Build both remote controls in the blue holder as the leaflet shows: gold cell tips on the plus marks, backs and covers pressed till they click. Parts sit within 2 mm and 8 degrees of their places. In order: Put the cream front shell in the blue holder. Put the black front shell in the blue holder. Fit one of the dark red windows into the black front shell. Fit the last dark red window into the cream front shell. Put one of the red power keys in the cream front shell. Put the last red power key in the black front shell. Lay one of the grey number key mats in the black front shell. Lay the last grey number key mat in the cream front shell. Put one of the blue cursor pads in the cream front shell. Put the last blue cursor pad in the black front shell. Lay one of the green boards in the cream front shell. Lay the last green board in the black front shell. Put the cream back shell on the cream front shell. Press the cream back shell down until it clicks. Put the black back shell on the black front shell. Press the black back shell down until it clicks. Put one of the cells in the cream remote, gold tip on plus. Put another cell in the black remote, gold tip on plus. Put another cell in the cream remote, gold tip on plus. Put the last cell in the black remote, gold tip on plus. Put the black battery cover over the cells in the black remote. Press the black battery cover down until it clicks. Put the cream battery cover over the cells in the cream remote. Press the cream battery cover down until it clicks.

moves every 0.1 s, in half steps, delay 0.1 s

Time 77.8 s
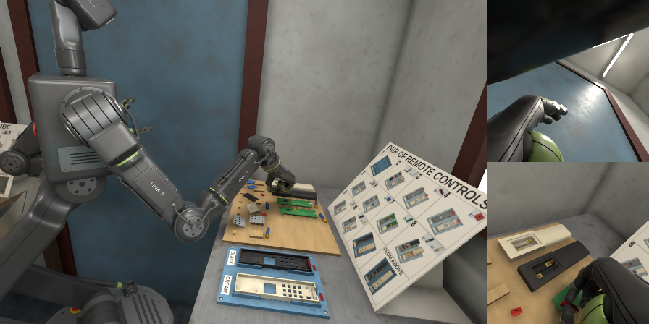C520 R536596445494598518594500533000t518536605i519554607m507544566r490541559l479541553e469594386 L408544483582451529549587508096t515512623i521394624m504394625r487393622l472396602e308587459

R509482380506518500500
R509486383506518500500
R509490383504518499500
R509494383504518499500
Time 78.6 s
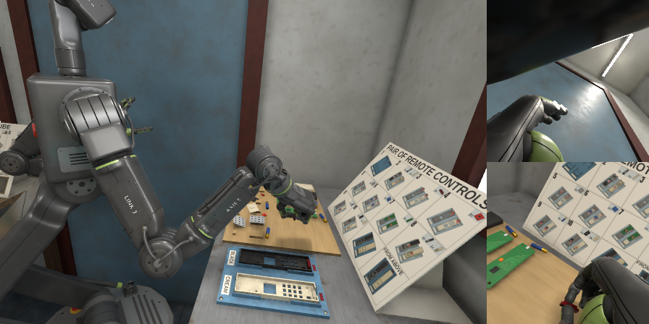C520 R540592392503596528600495506000t518536605i519554607m507544566r490541559l479541553e460597361 L408544483582451529549587508096t515512623i521394624m504394625r487393622l472396602e308587459

R509508383503518497500
R509514386503518497500
R510520387503518497500
R509526401503516497500
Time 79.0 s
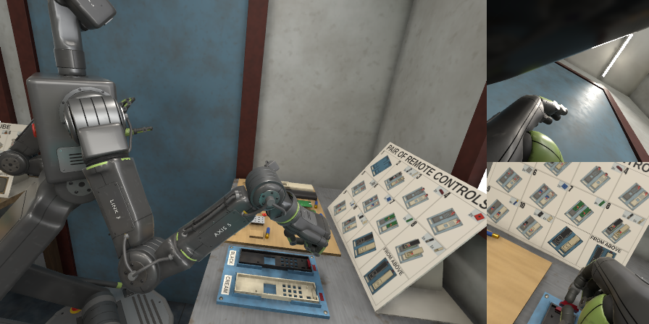C520 R543595367509595530599493492000t518536605i519554607m507544566r490541559l479541553e454596353 L408544483582451529549587508096t515512623i521394624m504394625r487393622l472396602e308587459

R508532421503514497500
R504536454
R501534483500504500500e487510509
R500522497
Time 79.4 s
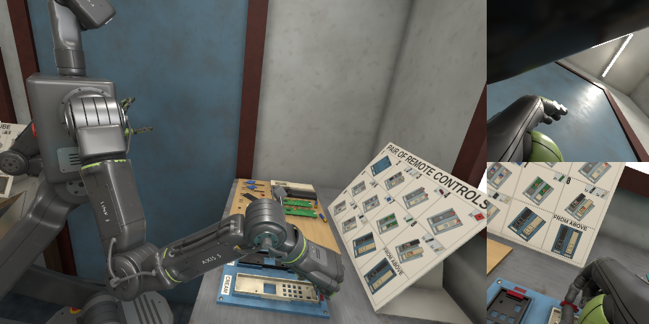C520 R544602352512594531598492484000t518536605i519554607m507544566r490541559l479541553e451598352 L408544483582451529549587508096t515512623i521394624m504394625r487393622l472396602e308587459

hold
hold
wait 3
R501498504
hold
